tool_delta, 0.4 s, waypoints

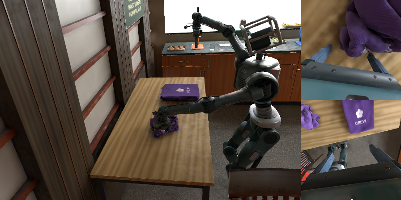R 328 494 1854, 0 100 1, 16 -1 99, 110. L 3 971 1353, -9 97 24, 93 0 36, 110. Base. Camera 1811, -3 46 89, 100 7 0

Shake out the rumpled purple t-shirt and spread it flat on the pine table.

R500500500 L500499520500500500500
